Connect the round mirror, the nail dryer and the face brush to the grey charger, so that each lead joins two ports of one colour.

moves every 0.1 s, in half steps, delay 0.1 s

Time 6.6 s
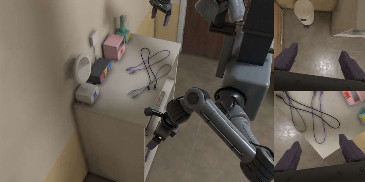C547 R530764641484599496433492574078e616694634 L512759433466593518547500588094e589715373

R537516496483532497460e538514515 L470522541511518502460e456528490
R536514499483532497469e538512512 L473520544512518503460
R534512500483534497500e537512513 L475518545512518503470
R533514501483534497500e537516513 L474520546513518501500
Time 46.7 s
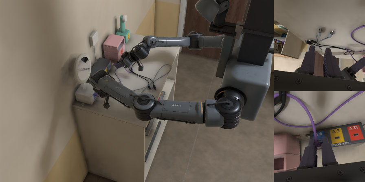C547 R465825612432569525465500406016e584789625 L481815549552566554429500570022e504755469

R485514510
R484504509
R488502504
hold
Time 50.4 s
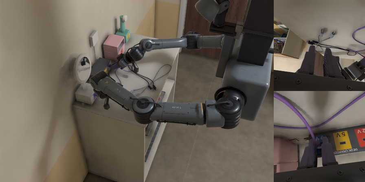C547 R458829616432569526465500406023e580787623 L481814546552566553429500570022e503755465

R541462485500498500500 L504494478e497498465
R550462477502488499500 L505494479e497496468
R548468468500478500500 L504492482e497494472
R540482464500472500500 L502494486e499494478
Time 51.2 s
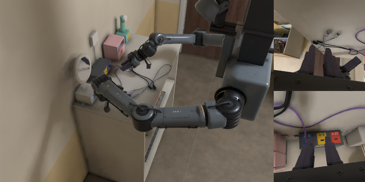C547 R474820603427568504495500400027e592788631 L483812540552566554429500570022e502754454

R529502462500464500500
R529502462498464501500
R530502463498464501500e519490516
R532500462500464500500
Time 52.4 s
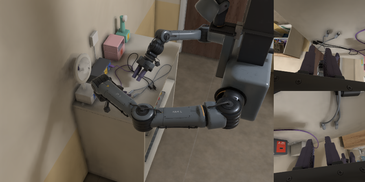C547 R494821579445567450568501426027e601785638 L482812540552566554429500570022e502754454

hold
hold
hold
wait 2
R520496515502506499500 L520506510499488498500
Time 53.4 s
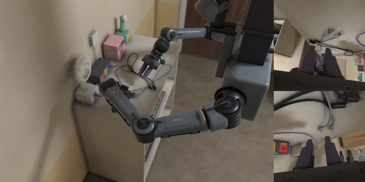C547 R503820583443568453564500423027e611783642 L490814544544567560419501558022e504762442

R566488551500522500500 L554508535502460499500
R556490544500520500500 L556510534502462499500
R544494535500516500500 L555510532500462500500
R523498518 L554510530500462500500
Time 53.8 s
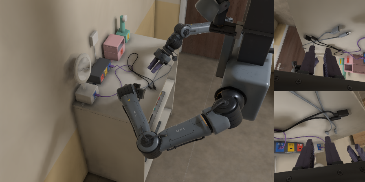C547 R517817594436568464549500413027e630774648 L502816551523567571405500531022e509774432

R506498505 L554510530501462502500
R497498500500500500500 L554510530501462502500
L554512530500462500500
R500500500 L553512529500462500500
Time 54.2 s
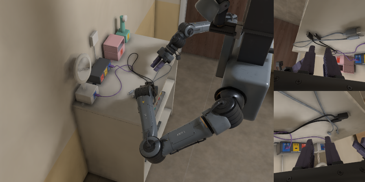C547 R520817597435568466546500411027e635771648 L514818558502567575400500502022e512782432

L551510527500462500500
L546508523500466500500e504526551
L537508520501472502500e503518549
L520504510e504512529
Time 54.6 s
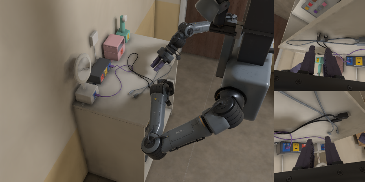C547 R520817597435568466546500411027e634771648 L525820564481567572403501475022e514789442

L507502503500496500500e503504510
hold
hold
L500500500500500500495
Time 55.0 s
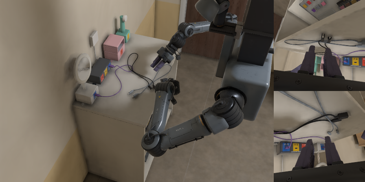C547 R520817596435568466546500411027e634771648 L527821565476566571405500468022e514790446

hold
hold
hold
hold
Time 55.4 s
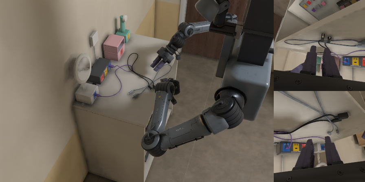C547 R520817597435568466546500411027e634771648 L527821565476566571405500468017e514790446

hold
L488526521500494500500
L477548541500486500500
L480550541500488500500
L485540530500492500500
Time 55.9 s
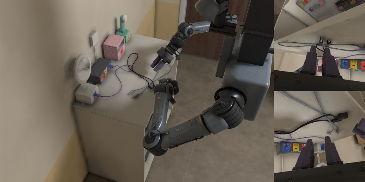C547 R520817597435568466546500411027e634771648 L525828571472566569407500462017e516793449

L487532519
L492526513
L497514507
hold
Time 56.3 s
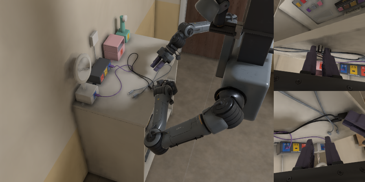C547 R520817597435568466546500411027e634771648 L522834575470567568408500460017e517795452

hold
L500500500500498500483
hold
hold
hold
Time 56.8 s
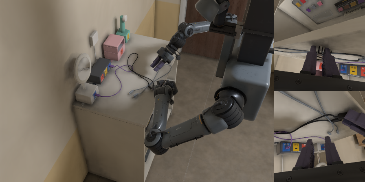C547 R520817597435568466546500411027e634771648 L522834575470566568409500459017e518796452

hold
hold
hold
hold
L500484500503508510500e487482492
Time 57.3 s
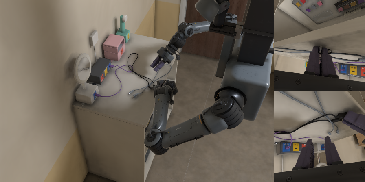C547 R520817597435568466546500411027e634771648 L522834575470566568409500459008e518796452

L500470500507514520500
L499462498509518523500
L500464500509518526500
L497472502510520527500
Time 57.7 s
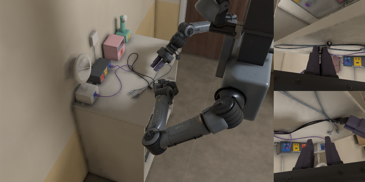C547 R520817597435568466546500411027e634771648 L522829575468560574406491467008e515791449

L492482503510522527500
L487488502511522529500
L485492503511520529500
L485494503511520529500
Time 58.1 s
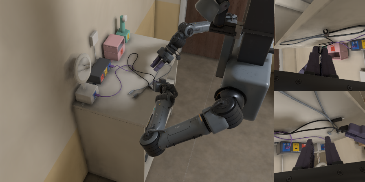C547 R520817597435568466546500411027e634771648 L521824575469548582406472481008e512787444

L488494504511522529500e495488486
L487496502511522529500e496488488
R500500500 L487496502511522529500e498492487
L490496503511520529500e499494491
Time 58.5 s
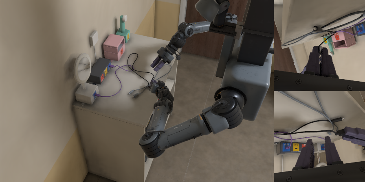C547 R520817597435568466546500411027e634771648 L518823576474534590412453493008e511784441

L490494503511520529500e498494494
L487494502511522529500
L487496502510522527500
L488496501510520527500
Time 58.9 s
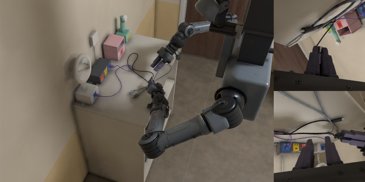C547 R520817597435568466546500411027e635771648 L515822577483522596425434501008e511783439

L488494501511520529500
L488496501509522530500
L491496501509522530500
L491496501510522527500
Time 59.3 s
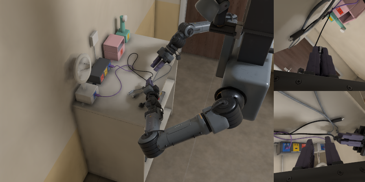C547 R521817597435568466546500411027e635771648 L513821577495512599442419507008e510781439

L490498500510520527500
L490498500511520529500
R499500496 L491496501511522529500e491486521
R494500482 L491496501511522529500
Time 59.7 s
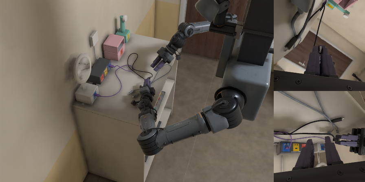C547 R520817597435568466546500411027e635771648 L511820577509504599462408508008e509780442

R488500467 L487496499511520529500
R487502458 L489498498508520529500
R487502455 L490498500508522529500
R487502458 L493498500507520524500
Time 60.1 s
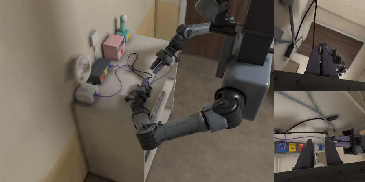C547 R518817590435568466546500411027e630776647 L508820577525501597485401505008e507777446

R489500464 L493498500507514520500
R494500477 L496500498505508511500
hold
hold
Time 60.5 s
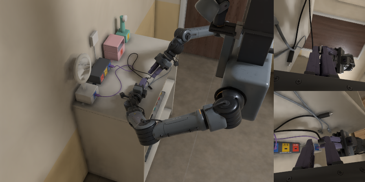C547 R516817583435568466546500411027e624780645 L507819577536500593500400500008e507776450

hold
R500500500
hold
R494506495
R481518487
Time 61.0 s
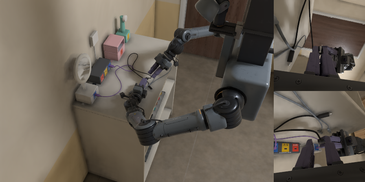C547 R516817583435568466546500411027e624780645 L507819577536500593500400500008e507776450

R474524481
R476522483e475516489
R484514492
R493506497
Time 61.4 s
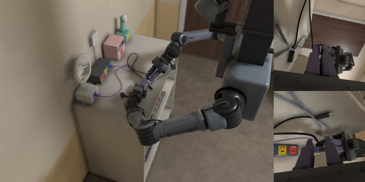C547 R511822579435568466546500411027e619784643 L507819577536500593500400500008e507776450

hold
hold
R501500502500500500473
hold
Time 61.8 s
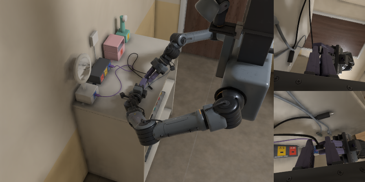C547 R511822579435568466546500411027e618785642 L507819577536500593499400500008e507776450

R500500500
hold
hold
hold
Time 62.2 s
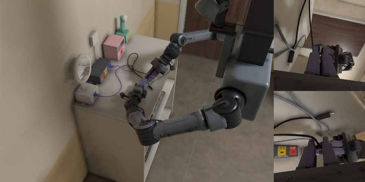C547 R511822579435568466546500411017e618785642 L507819577536500593499400500008e507776450

L498500501500500500514
hold
hold
L500500500
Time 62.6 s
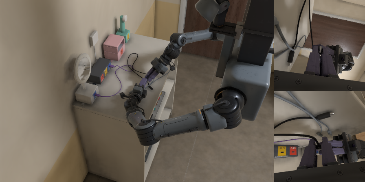C547 R511822579435568466546500411016e618785642 L507819577536500593499400500008e507776450

hold
hold
L493500483
L480500451496498498500
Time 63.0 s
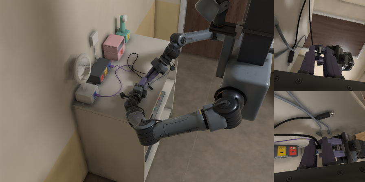C547 R511822579435568466546500411016e618785642 L507819576536500593499400500022e507776450

R487498502500506500500 L470498438490496493500
R463496504500516500500 L468496449481494484500
R444494508500526500500 L470494468475494479500e491456470
R432490512500532500500 L472492478471494477500
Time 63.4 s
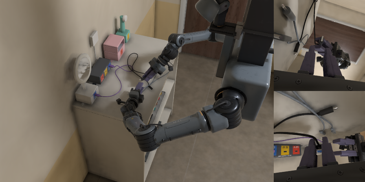C547 R506822580433568471539500408016e616786641 L501819565533507594491401510022e506771440

R426488513500534500500 L473492480471494477500
R428490512500534500500 L472494478471492477500
R429492511500534500500 L475496479471492477500
R428492512500536500500 L475494479471492477500
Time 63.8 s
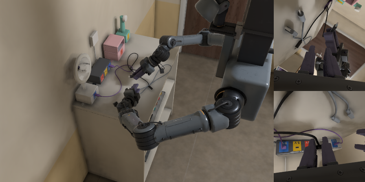C547 R490820583428568489515499401016e602790635 L495818561530522593472409531022e505762436

R428490512502536499500 L475494479471492477500
R429490514503534500500 L474492477472494478500
R430490513501534502500 L474494477474494477500
R430490513500534500500e436488455 L475494479471492477500
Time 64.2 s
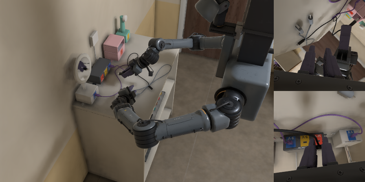C547 R474818586427568509488500401016e586791625 L489816556530536588455424547022e504755434

R437490511500532500500e440482457 L477494477471492477500
R445492510500528500500 L474492477472492478500
R466496507500518500500 L479494478475494479500
R487498502 L483494483477494482500
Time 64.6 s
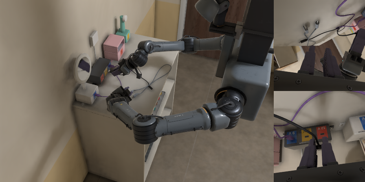C547 R461816588431569524467500406016e573788615 L484815551532549581440444557022e503748434

L489496488483496487500
hold
hold
hold
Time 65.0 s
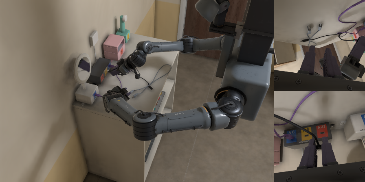C547 R460816588431568525465500406016e572788614 L482814548535554577435455561022e503745436

L500500500500500500500
hold
R498504501
R493526500
R486548498
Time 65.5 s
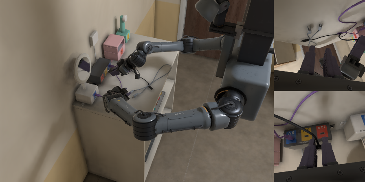C547 R460817588431568525466500406016e572788614 L482814548535554577435455561022e503745436

R482558496501500502500
R482554496
R483536500
R483518504
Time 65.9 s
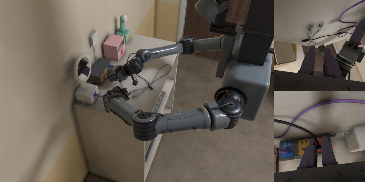C547 R456829588431568526465500406016e571788614 L482814548535554577435455561022e503745436

R483508504
R485504503
R491500501
R497500502
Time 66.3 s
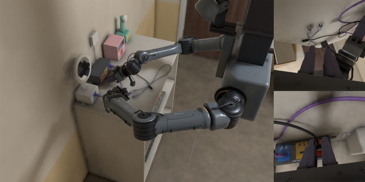C547 R452831589431568526465500406016e570787612 L482814548535554577435455561022e503745436

hold
hold
hold
hold
R500498500
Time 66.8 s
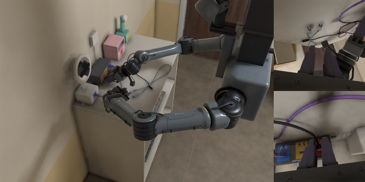C547 R452831589431568526465500406016e569787612 L482814548535554577435455561022e503745436

R497498500
R497498500
R496498501
R495498503
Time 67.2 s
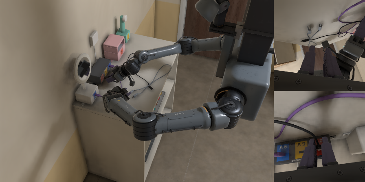C547 R452830589431568526465500406016e569787612 L482814548535554577435455561022e503745436

R494498502
R492498503
R491498501498502501500
R490496503
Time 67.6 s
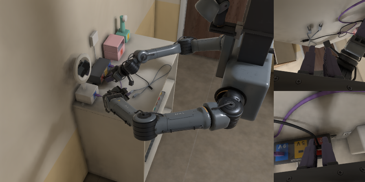C547 R451830589431568526465500406016e568786611 L482814548535554577435455561022e503745436

R488494504500500500500
R486494505
R483492507e492486499
R483492507
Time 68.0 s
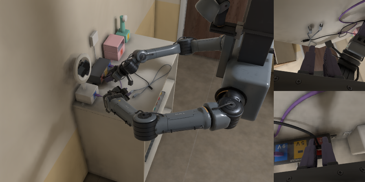C547 R450830590432569526465500406016e567786610 L482814548535554577435455561022e503745436

R479492508
L494498502
hold
hold
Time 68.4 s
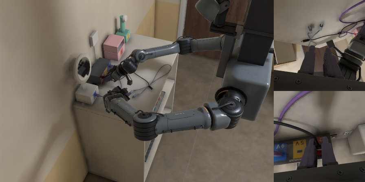C547 R449830590432569526465500406016e566784610 L482815548535554577435455561022e503745436

hold
R496496501
R503502498
R506502498
hold
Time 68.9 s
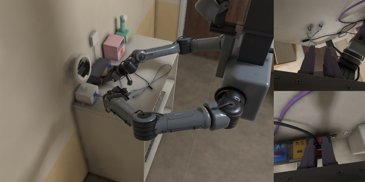C547 R449830590432568526465500406016e567785610 L481814548535554577435455561022e503745436

hold
hold
hold
R503500498500500500511 L503500498495500496500
R500500500 L503500493491498491500
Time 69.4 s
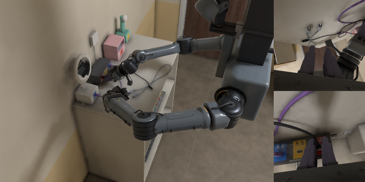C547 R449830590431568526465500406016e567785611 L481814548535554577435455561022e503745436

L501498492487496489500
R504496499 L500500490485496489500
R521478492 L500498490485496489500
R541464485500498500500 L500498490485496486500
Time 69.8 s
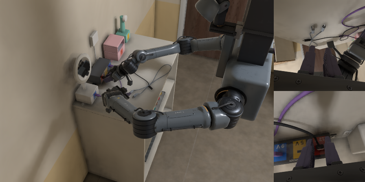C547 R449830590431568526465499406027e567785611 L482814547537558573430465563022e503743438

R553460482500488500500 L502498489485496486500
R556468485500478500500e535506539 L502500489483496487500
R549482490500472500500 L502498489483496487500
R541494493500466500500 L500496490483496487500
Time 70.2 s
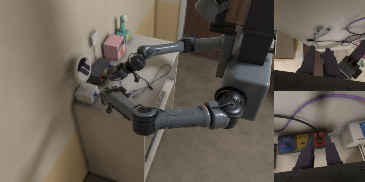C547 R459822586429568519473499404027e574787617 L482814544541562567426480564022e503741440

R539500489500464500500 L502498489483496487500
R539500489500464500500 L503500490486496488500
R540502491500464500500 L501498492489498491500
R540502491500462500500 L501498494490498493500
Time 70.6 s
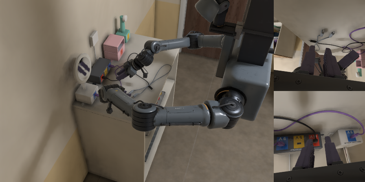C547 R468821584426567501499500400027e583787626 L482813542545565561422495563022e502739443

R540500491500462500500
R540500491500464500500 L499500498
R540500491500464500500
R542500490500464500500
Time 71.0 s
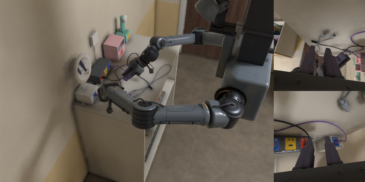C547 R477821582429567481526500404027e592786633 L482813541546567558422500562022e502738444

R543500491500464500500
R543500491500464500500
R541500493500464500500
R541500493499466498500
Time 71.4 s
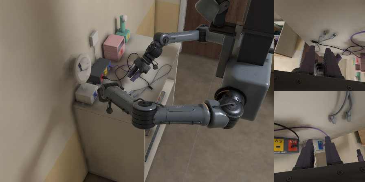C547 R487821580436567462552500414027e598783637 L482813541546567558422500562022e502738444

R535500494499470498500
R529500496500476500500
R517500496500486500500
hold
